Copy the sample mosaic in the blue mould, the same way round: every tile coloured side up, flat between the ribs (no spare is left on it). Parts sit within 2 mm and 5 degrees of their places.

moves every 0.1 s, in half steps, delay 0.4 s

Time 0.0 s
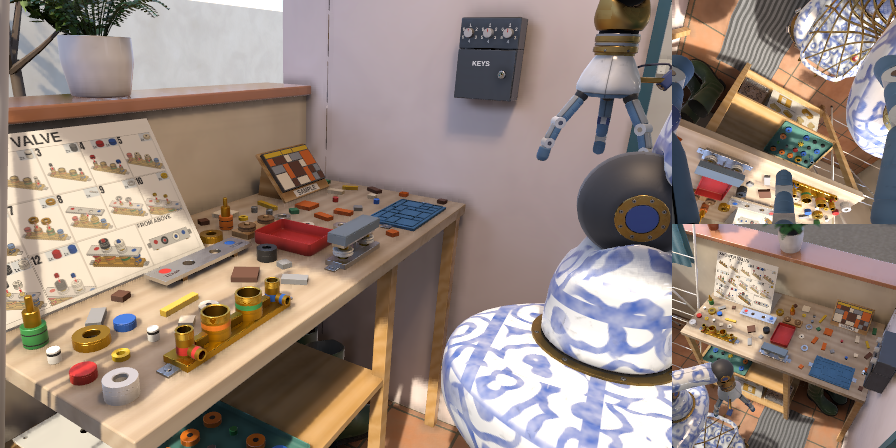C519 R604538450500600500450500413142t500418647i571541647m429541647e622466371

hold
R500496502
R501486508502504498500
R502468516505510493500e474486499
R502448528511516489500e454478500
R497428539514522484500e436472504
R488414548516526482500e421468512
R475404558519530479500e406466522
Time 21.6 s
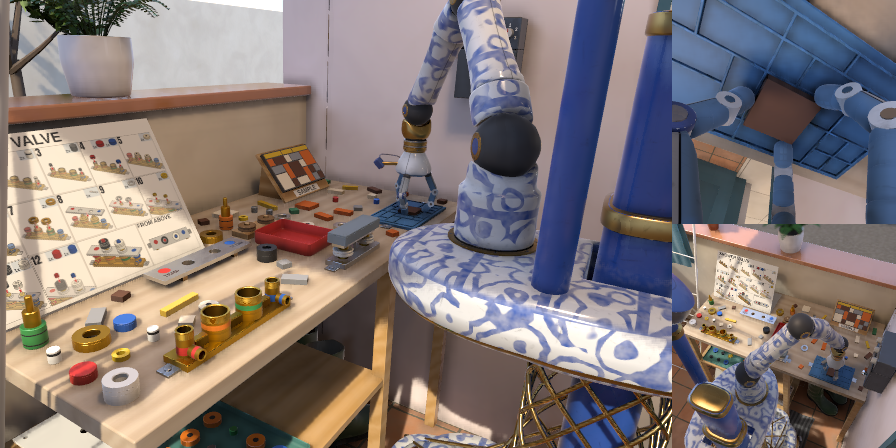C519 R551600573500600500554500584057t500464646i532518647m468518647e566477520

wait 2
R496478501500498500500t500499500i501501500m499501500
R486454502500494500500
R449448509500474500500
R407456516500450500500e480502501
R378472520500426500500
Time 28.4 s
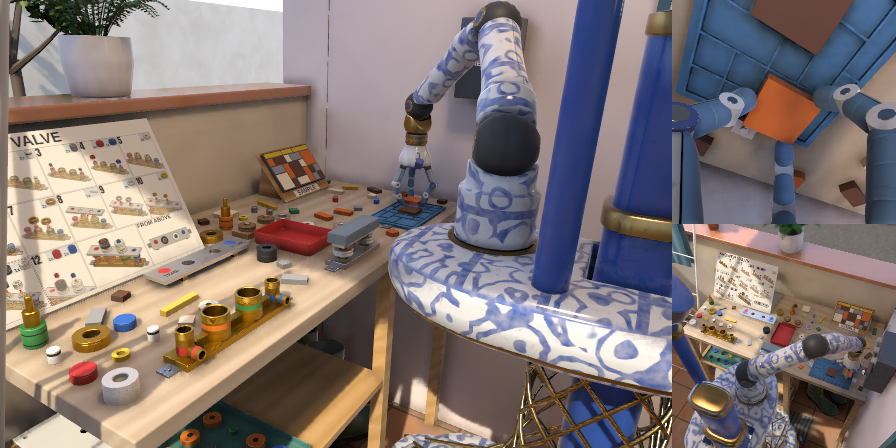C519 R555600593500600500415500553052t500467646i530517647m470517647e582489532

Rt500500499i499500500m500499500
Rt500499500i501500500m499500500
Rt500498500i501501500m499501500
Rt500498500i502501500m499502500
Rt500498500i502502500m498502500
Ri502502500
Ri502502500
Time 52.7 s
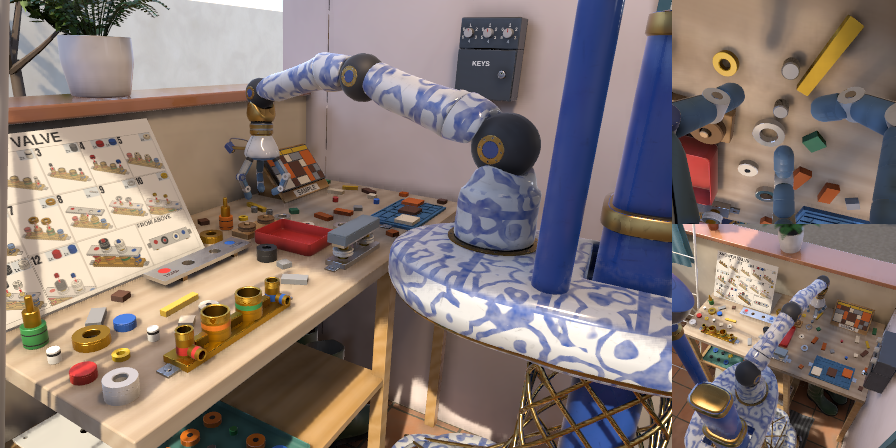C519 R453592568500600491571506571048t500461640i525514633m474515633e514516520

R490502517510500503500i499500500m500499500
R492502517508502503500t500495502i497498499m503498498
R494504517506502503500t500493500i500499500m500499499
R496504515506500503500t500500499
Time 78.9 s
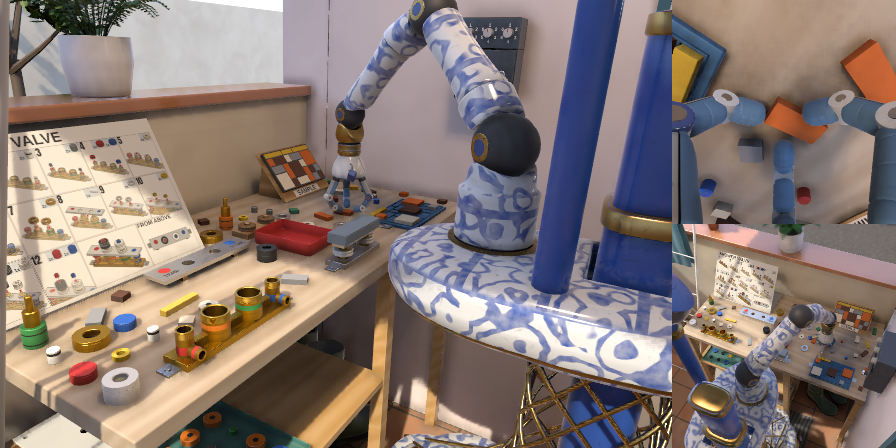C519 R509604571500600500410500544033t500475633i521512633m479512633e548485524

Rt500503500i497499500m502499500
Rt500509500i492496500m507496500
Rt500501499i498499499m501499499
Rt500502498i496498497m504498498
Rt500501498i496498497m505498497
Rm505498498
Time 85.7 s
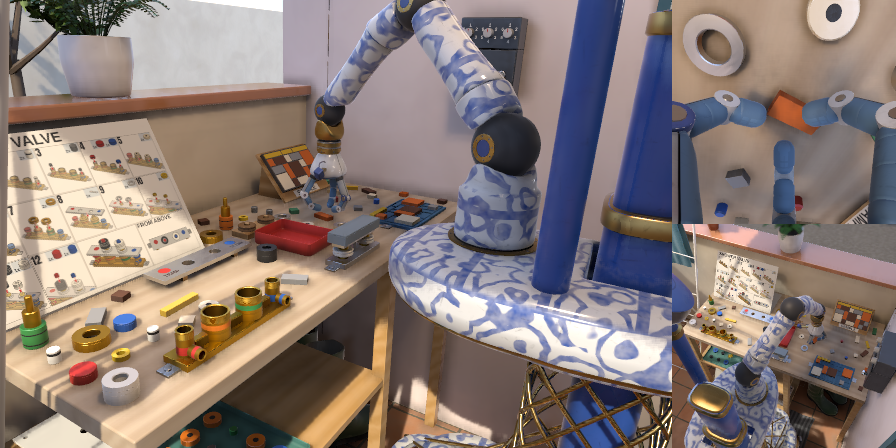C519 R496601559500600500427500569032t500476632i521512632m479512632e540482517

hold
hold
Rt500505500i495498500m505497500
Rt500510500i491495500m509495500
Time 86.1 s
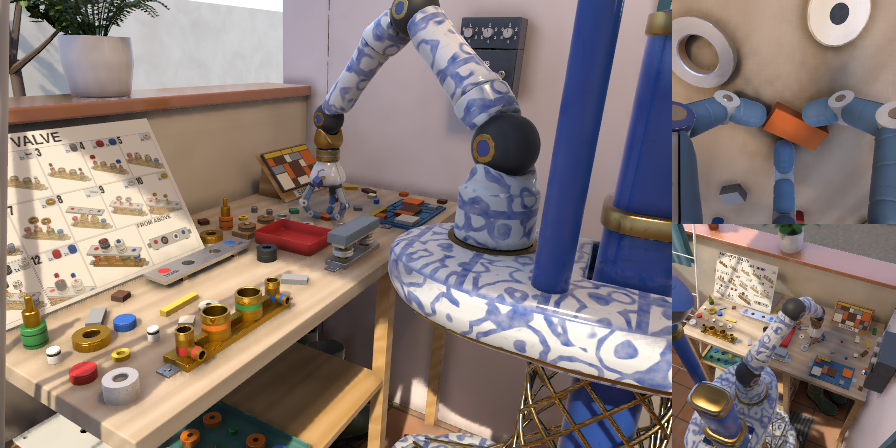C519 R496605559500600500428500569032t500476632i521512632m479512632e538485519

Rt500501500i498499499m502499499
Rt500501499i497498498m503498498
Ri496499496m504498496
Rt500503499i495498498m505497498
Ri495498498m505498498
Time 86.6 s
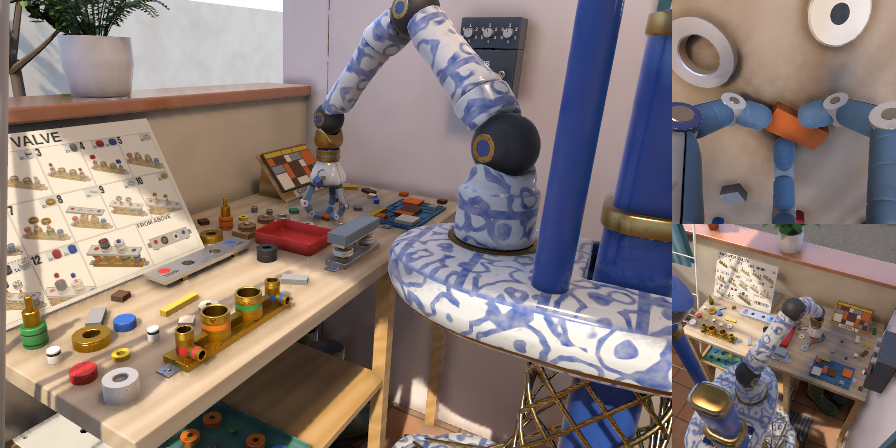C519 R496605559500600500428500569023t500482632i518510633m482510633e538485518

hold
hold
hold
R502484502
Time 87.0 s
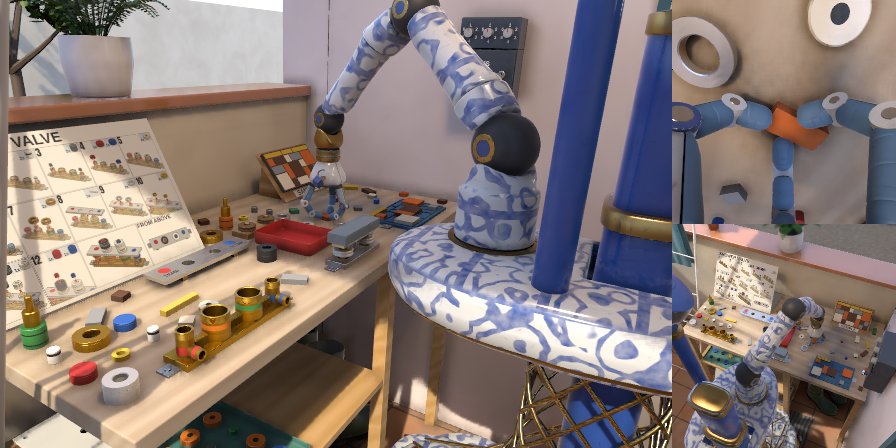C519 R496605559500600500428500569024t500481632i518509632m482509632e538485518

R504468501
R521452503500498500500
R542446511500496500500
R573452519500494500500
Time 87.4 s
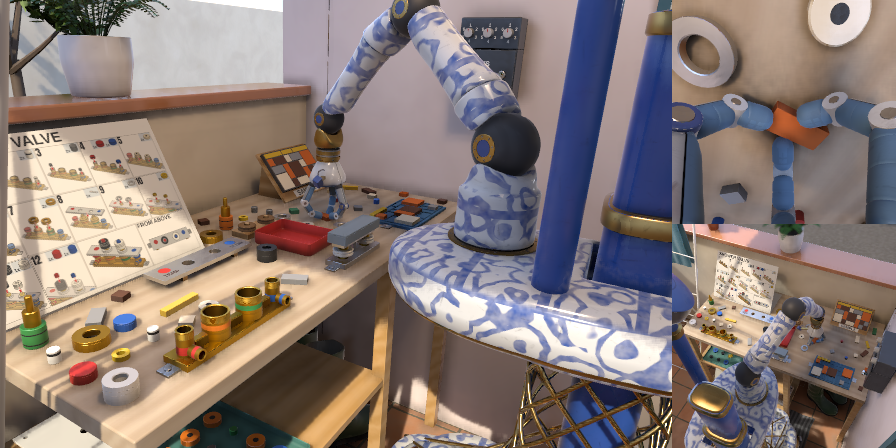C519 R496605559500600500428500569023t500482632i518509632m482509633e538485518

R598466523500492498500m506499497
R615480527500488498500
R619492529500486498500i494499497
R619498529498488500500
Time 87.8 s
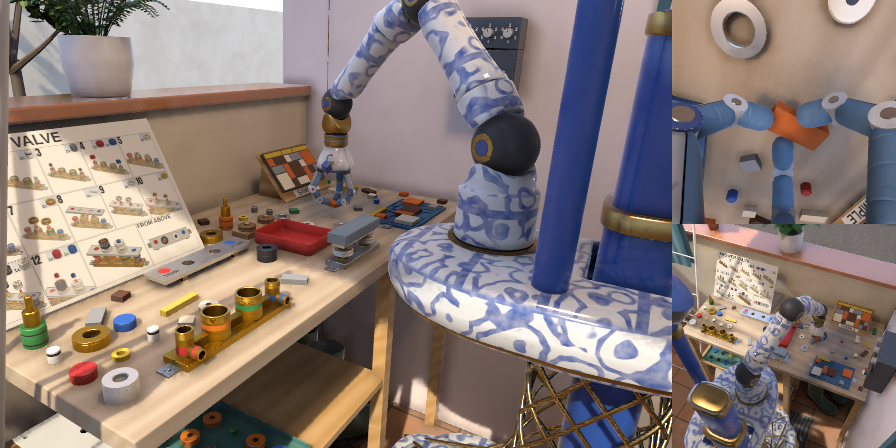C519 R502595561499600500427499568023t500482632i518509632m482509633e543479515

R619498529498488500500
R623502528500486498500
R619506529500488498500e562502510
R609512528500490498500
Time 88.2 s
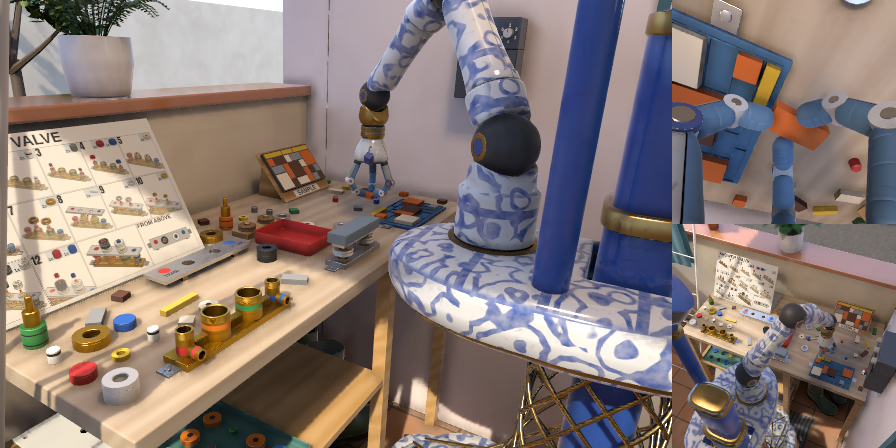C519 R526591567500600501421500561023t500482632i518509632m482510633e556473514

R598520525500492500500
R567528515
R538532509500498498500
R515522504
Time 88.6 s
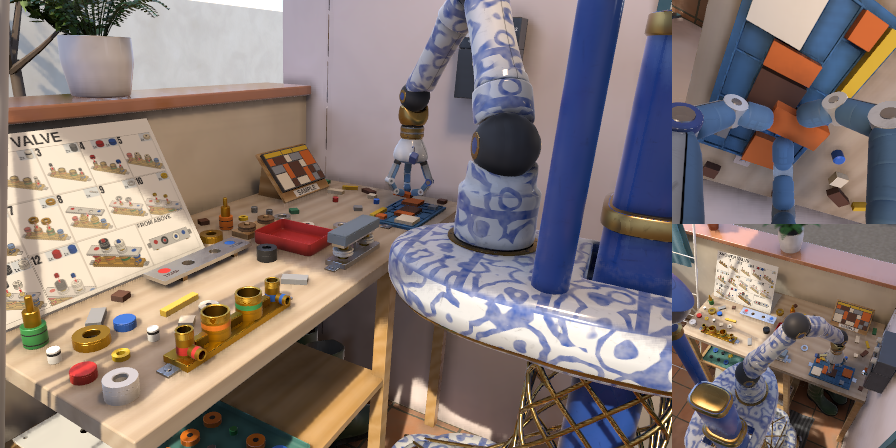C519 R552592573500600500416500554023t500482632i518509632m482510633e569473516

hold
hold
hold
R500508500
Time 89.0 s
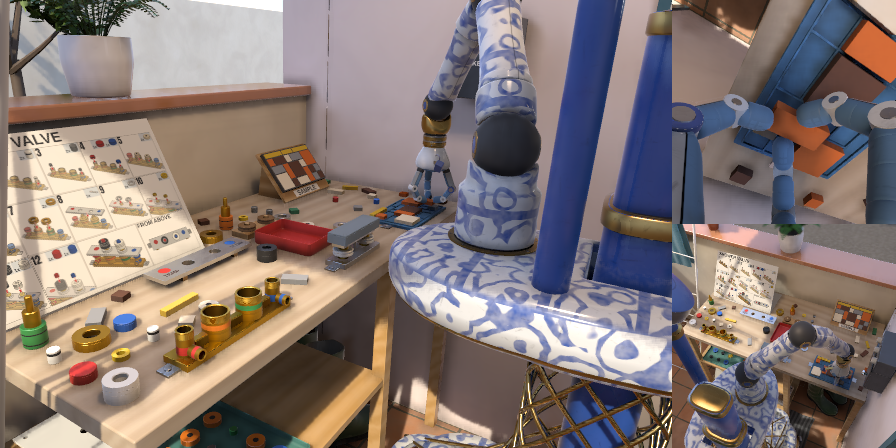C519 R564598576500600500414500551023t500482632i518509632m482510633e577476520

R500518498500502500500
R500518498
R500512500
R500506500
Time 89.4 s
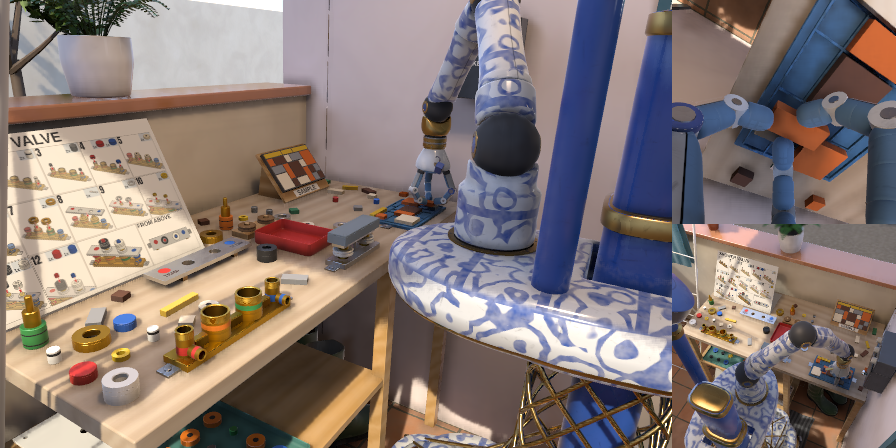C519 R564598576500600500414500551023t500482632i518509632m482510633e577476521

hold
Ri494500497m506500497
hold
Rt500501500i495500498m504500498
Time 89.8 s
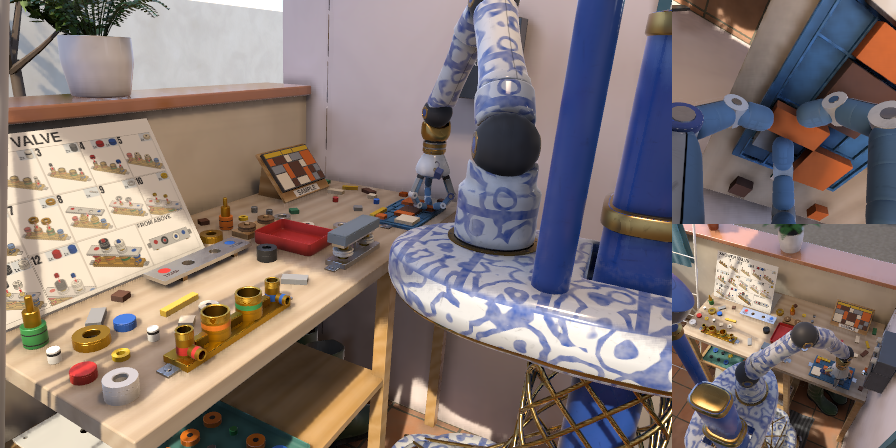C519 R565602576500600500414500552023t500482632i518509632m482510633e576478522

Rt500499500i498500499m502500499
Ri501500500m499500500
Rt500498500
Rt500498500i502501500m498501500
Rt500497500i503502500m497502500
Rt500497500m497502500
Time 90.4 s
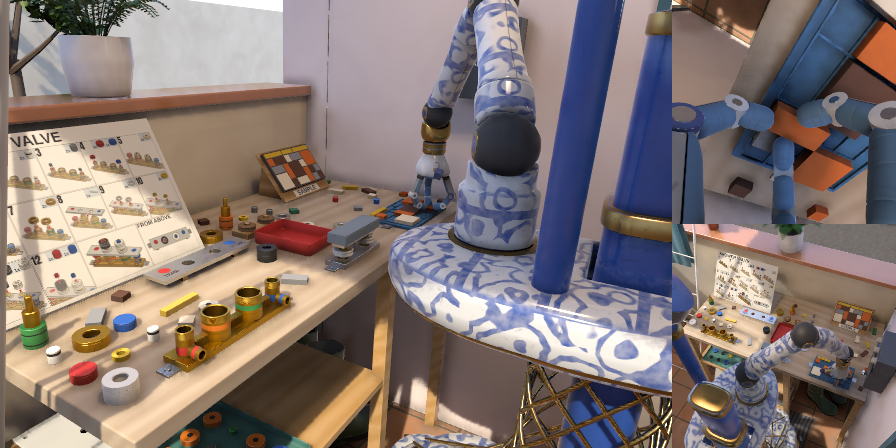C519 R564602576500600500414500552023t500482632i518509633m482510632e576478522

hold
hold
hold
Ri501500500
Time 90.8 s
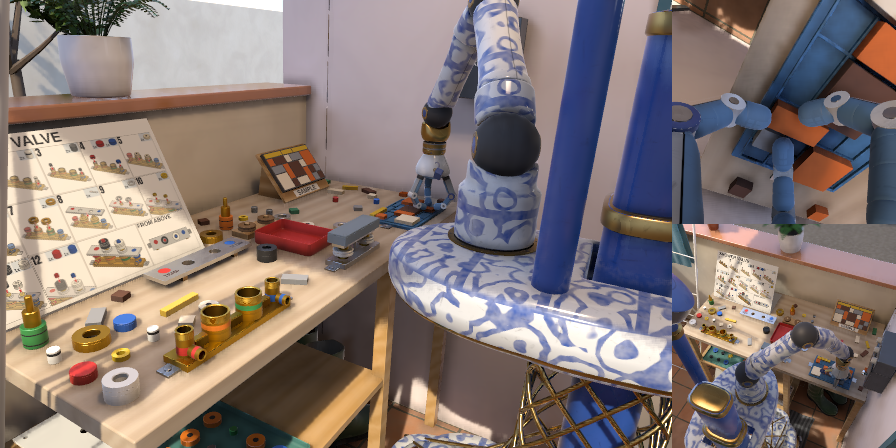C519 R564602576500600500414500552027t500480632i520510632m481510632e576478522

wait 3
R503480508500508500500t500499501i499501500
R506464517502518498500m501500500
R514466532503540492500
R518480544504562487500
R514492549504574487500
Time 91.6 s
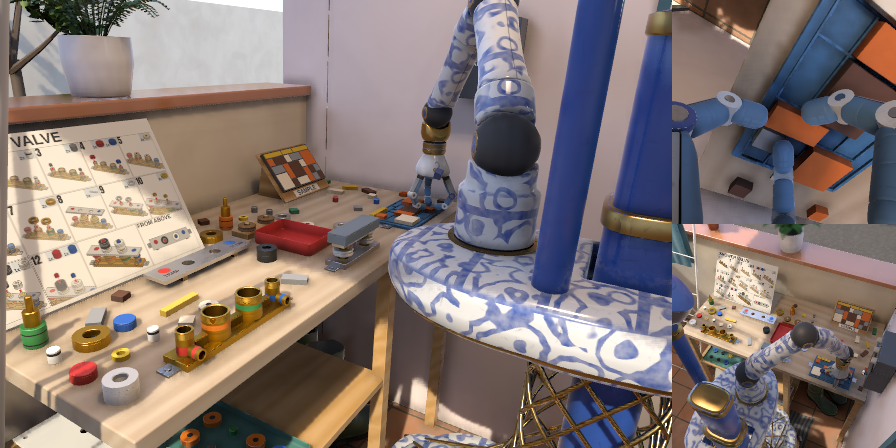C519 R564602576500600500414500552031t500478632i522511632m479512632e576478523

R512496545508576487500
R512498543510576485500
R511498541512576484500
R510500543514576486500
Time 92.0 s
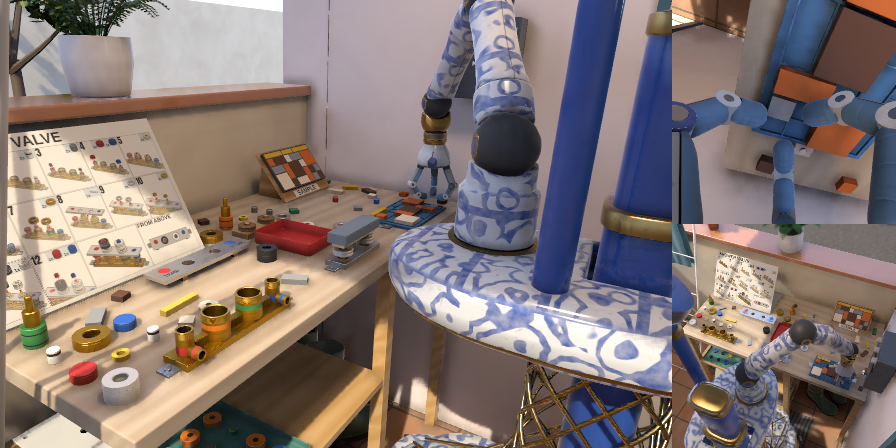C519 R567596582505600501432503573031t500477633i521512632m479512632e572478522

R512502545517576488500
R520506546519580491500
R530512546519580493500
R535520534516560496500
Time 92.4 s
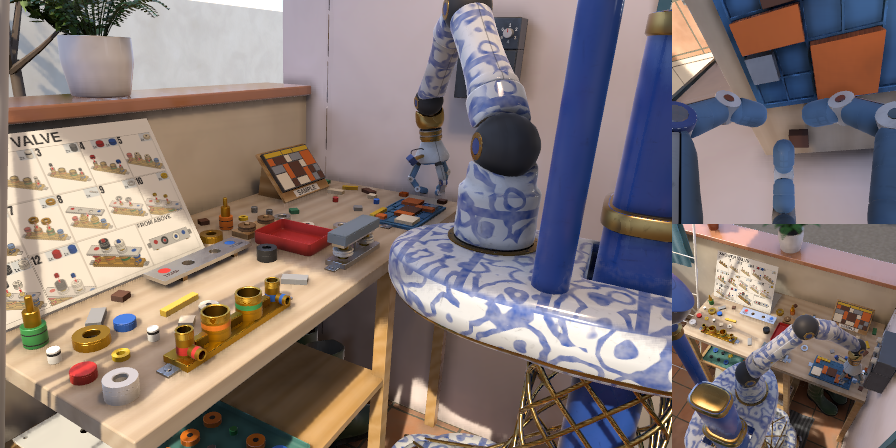C519 R570595591516599501482502598031t500477633i521512632m479512632e563483526

R533524518510536499500
R521516505506516501500
R508506501
hold
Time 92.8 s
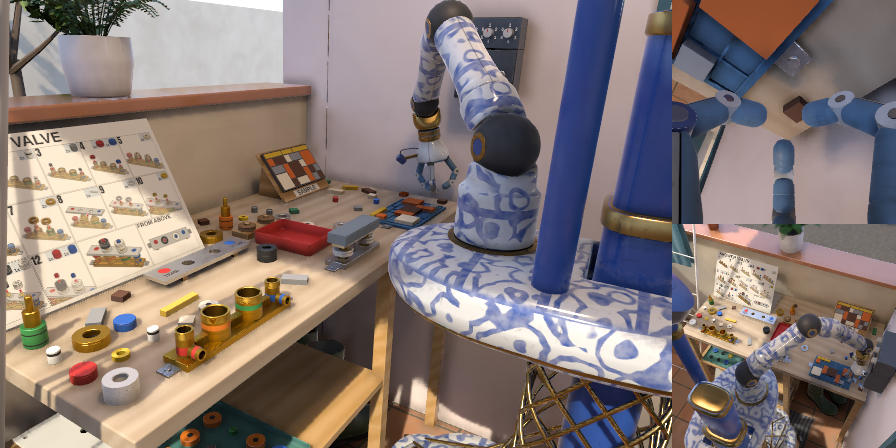C519 R574596601523597501539490592031t500477633i521512632m480512632e557491532

hold
R499514504
R499526506500498500500
R499530504
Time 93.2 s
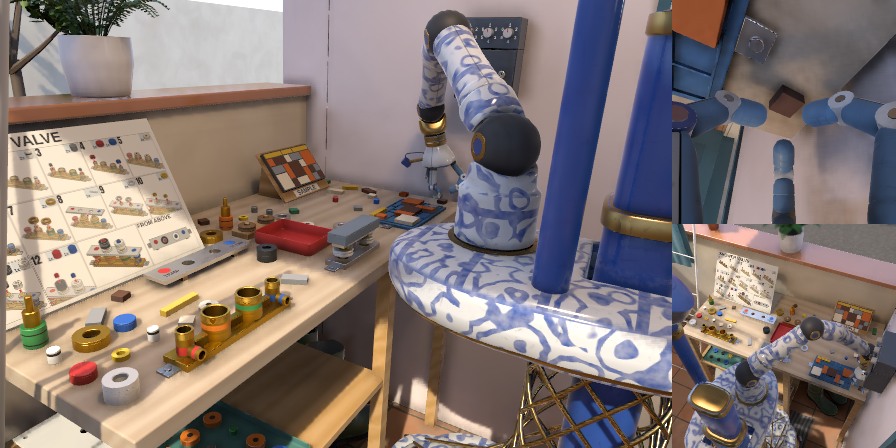C519 R579600603523597501554486583031t500477633i521512632m480512632e557494534

R500522502
R500512500e507506505
hold
hold
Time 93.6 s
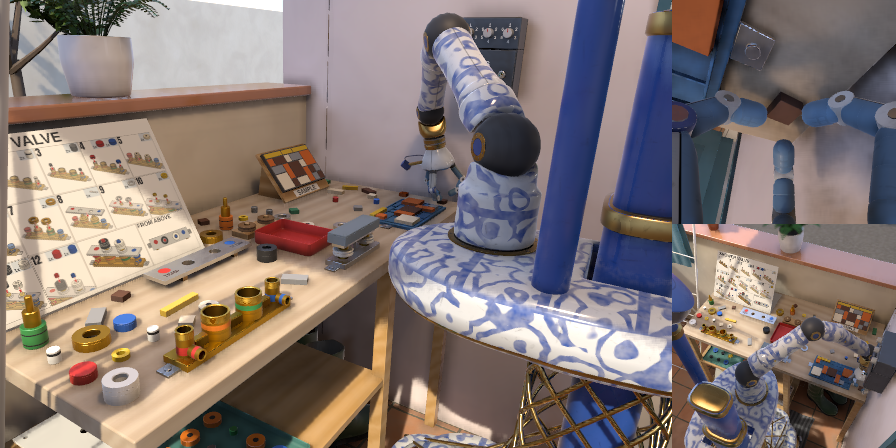C519 R579603604523597502553486584031t500477633i521512632m480512632e557496535

hold
Rt500502500i498499500m502499500
Rt500504500i493496500m507496500
Ri492495500m504498500
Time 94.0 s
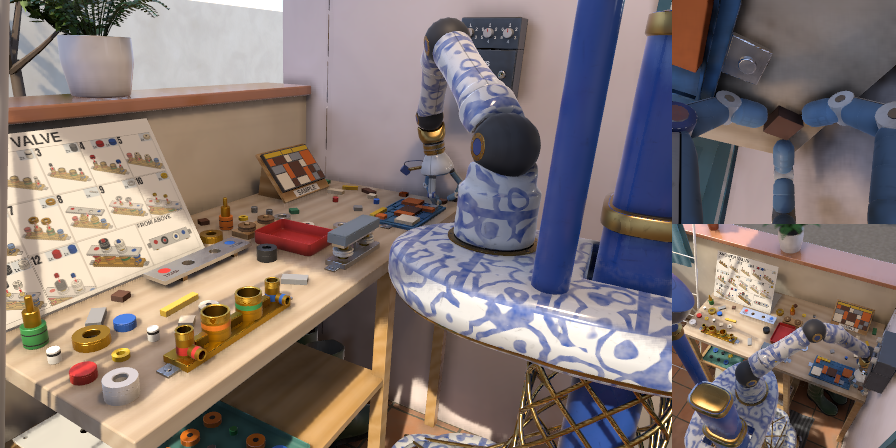C519 R579606604523597502553486584031t500477632i521512632m480512632e558497536

Rt500504500i496498500m504498500
Rt500498500i499500499m501500499
Rt500500499i496498497m504499498
Rt500502498i494497496m506497497
hold
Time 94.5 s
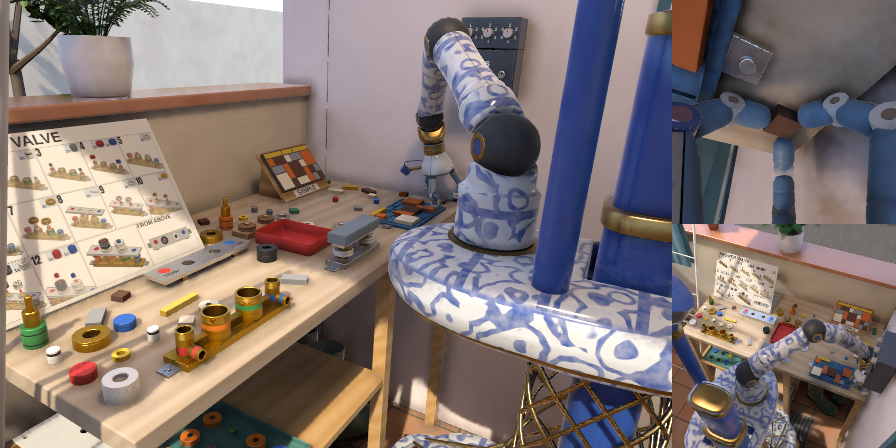C519 R579606604523597502553486584024t500480632i518510633m482510633e558497536

Rt500502499
hold
Ri495498497m505499498
R500498500t500501500i496499498m504499499
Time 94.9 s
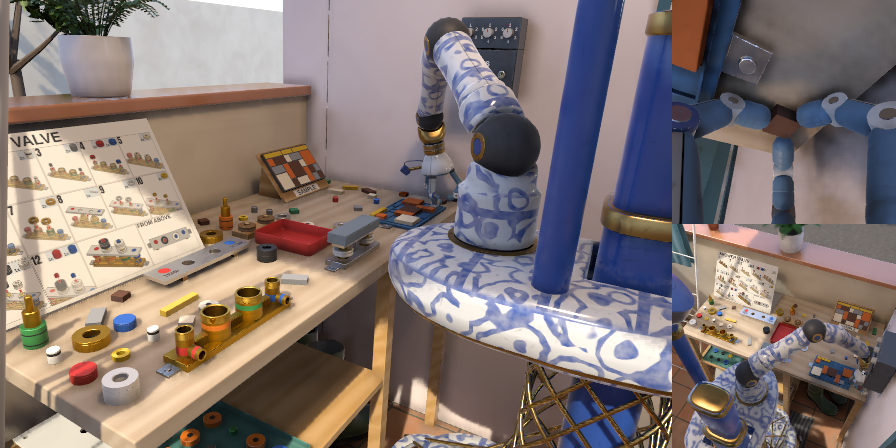C519 R579606604523597502553486584024t500480632i518509633m482509632e558497536

R500484500
R497466496
R489450481499500504500m504499498
R480444468497494506500
R477460467491458509500
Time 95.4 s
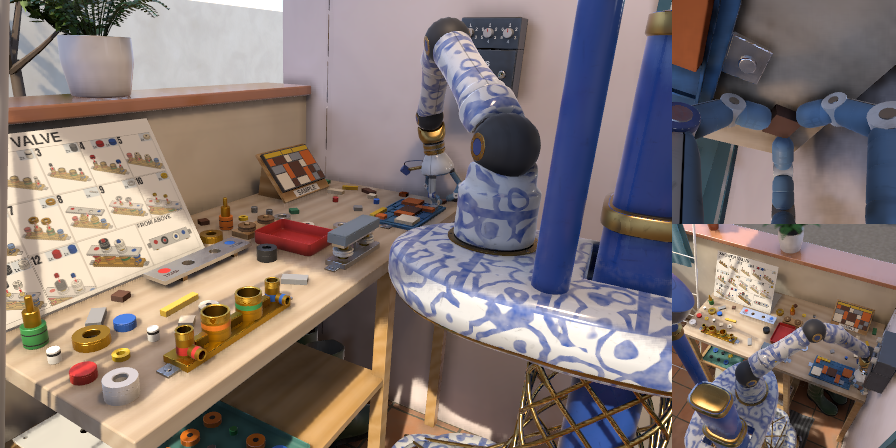C519 R579606604523597502553486584023t500480632i518509633m483509632e558497536

R478482473483420510500t500501499i495498497m505499497
R485496482481404509500m505498497
R490498487483404506500t500502499i494498497
R490500487485404506500
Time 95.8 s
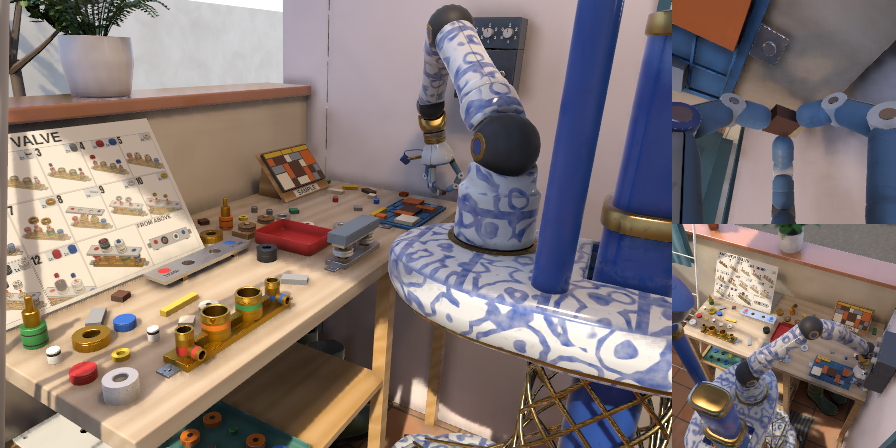C519 R576596601520598502552488585023t500480632i517509633m483509633e558490531

R492500489487404506500
R493500491489406506500
R493500491489408506500
R493500491491410505500
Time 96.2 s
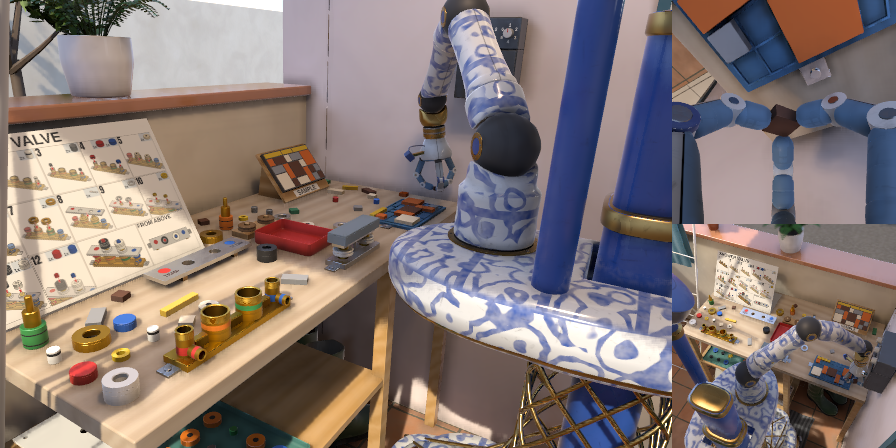C519 R573594596514599501491500600023t500480632i518509633m483509633e565485529

R493500491493410505500
R495500491493408505500
R495502491492410503500e538502499
R497502490494412503500
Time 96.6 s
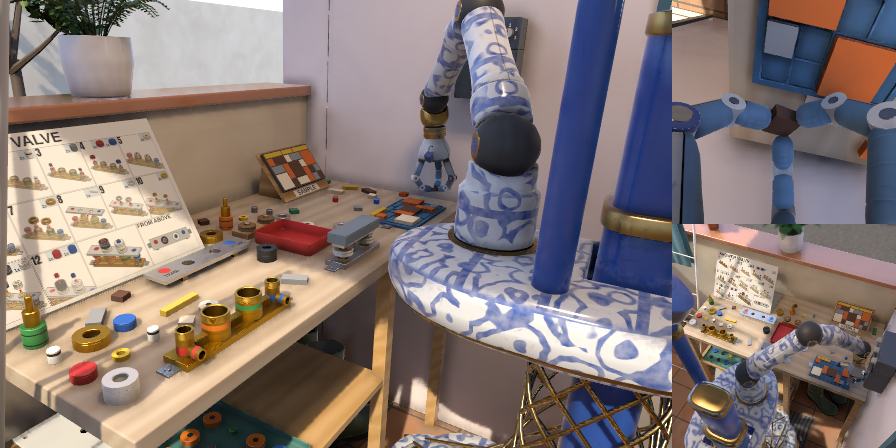C519 R571594594509600501430506571023t500480632i517509633m483509633e572484528

R497502490495412505500
R498504488495410505500
R500504488497412504500
R502506486497414504500
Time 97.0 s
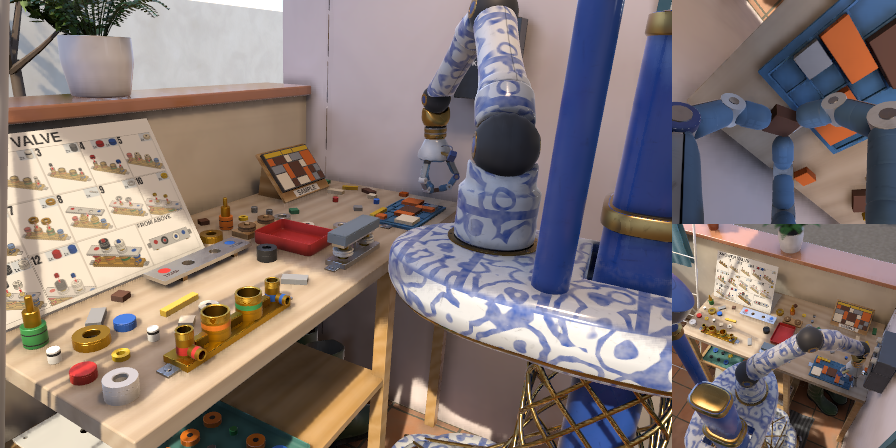C519 R570594592506600501401506512023t500480632i517509633m483509633e579483527

R506508483497418504500
R510514485499434504500
R510518487500452502500
R507514493500476502500
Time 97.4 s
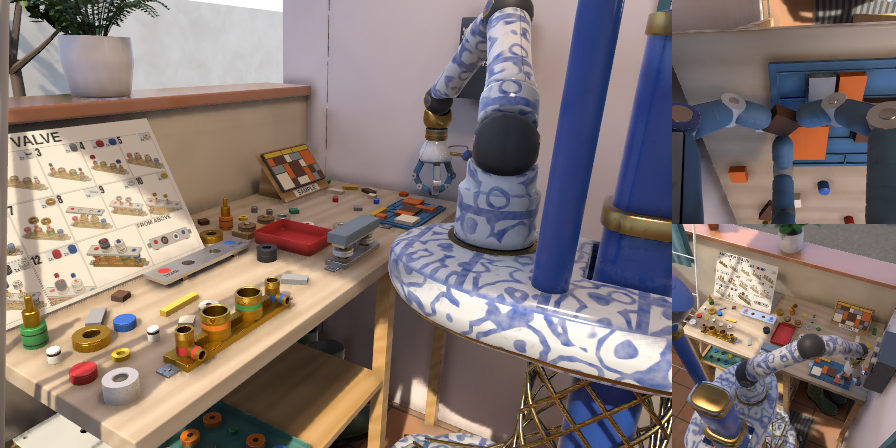C519 R569595590503600500414503449023t500480632i517509633m483509633e587484527

hold
R500500500500500500500t500501500i495498498m505499497
Ri496499498
hold
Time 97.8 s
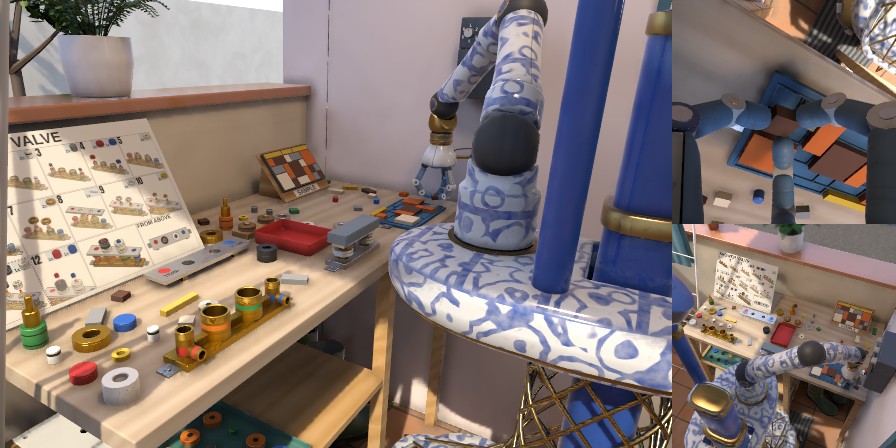C519 R571598587500600500448500414023t500480632i517509633m483509633e593485526

R498502498500504500500m504499498
R497504496500506500500
R498510498
R498514500
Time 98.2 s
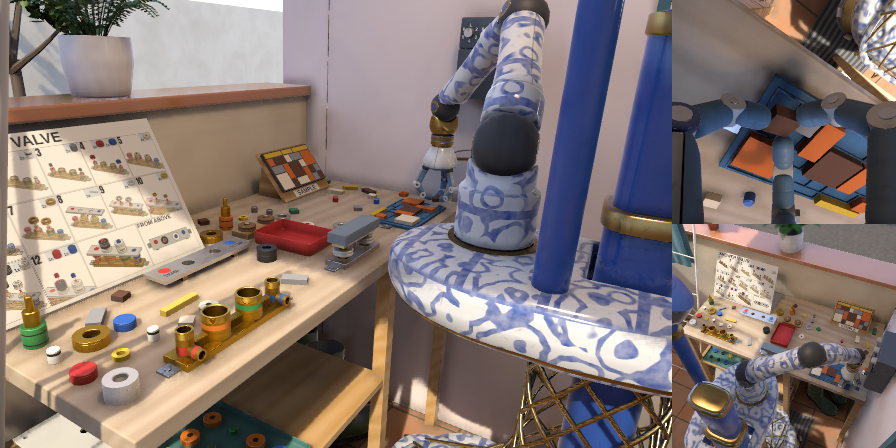C519 R571599586500600500451500413023t500480632i518509633m483509633e593485526

R498516500
R500512500
hold
Rt500501499m505499497
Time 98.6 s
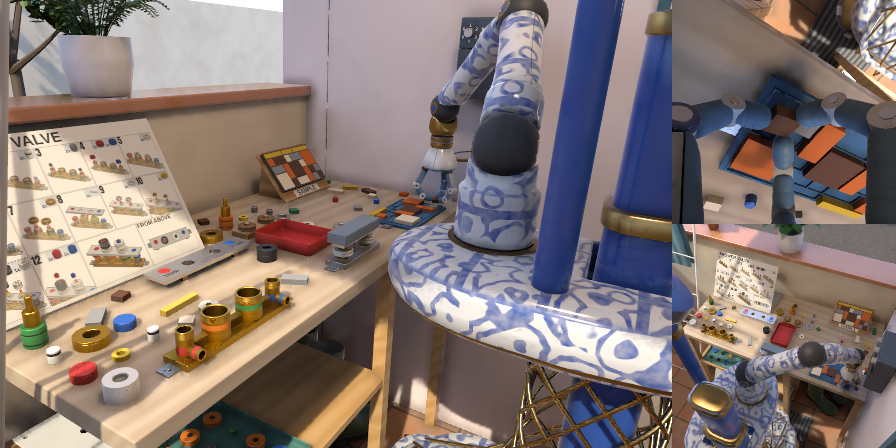C519 R571600586500600500449500414023t500480632i518509633m483509633e593486526

Rt500502499i495499499
Rm506499497
hold
R500500500
